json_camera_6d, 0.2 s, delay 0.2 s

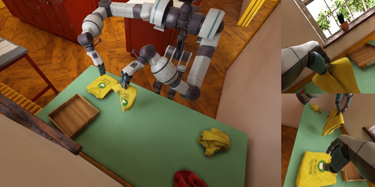R -318 -186 1082, -2 58 81, 52 70 -49, 41, tips 21 27 153, 30 89 154, 6 89 154. L -100 -52 847, -30 81 50, 51 -30 80, 0, tips 21 -45 153, 30 -65 155, 5 -62 154. Base. Camera 974, 2 -58 -82
{"right": {"position": [-0.318, -0.186, 1.082], "rotation": [0.856, -0.407, 0.318, 0.516, 0.703, -0.490], "gripper": 0.041, "thumb": [0.021, 0.027, 0.153], "index": [0.030, 0.089, 0.154], "middle": [0.006, 0.089, 0.154]}, "left": {"position": [-0.100, -0.052, 0.847], "rotation": [-0.803, -0.499, 0.326, 0.513, -0.299, 0.805], "gripper": 0.000, "thumb": [0.021, -0.045, 0.153], "index": [0.030, -0.065, 0.155], "middle": [0.005, -0.062, 0.154]}, "base": [0.000, 0.000, 0.000]}

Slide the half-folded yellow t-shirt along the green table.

{"right": {"position": [-0.319, -0.187, 1.083], "rotation": [0.857, -0.406, 0.318, 0.515, 0.703, -0.490], "gripper": 0.042, "thumb": [0.021, 0.027, 0.153], "index": [0.030, 0.089, 0.155], "middle": [0.006, 0.089, 0.155]}, "left": {"position": [-0.106, -0.057, 0.851], "rotation": [-0.822, -0.478, 0.309, 0.487, -0.309, 0.817], "gripper": 0.000, "thumb": [0.024, -0.068, 0.146], "index": [0.029, -0.051, 0.149], "middle": [0.006, -0.055, 0.150]}, "base": [0.000, 0.000, 0.000]}
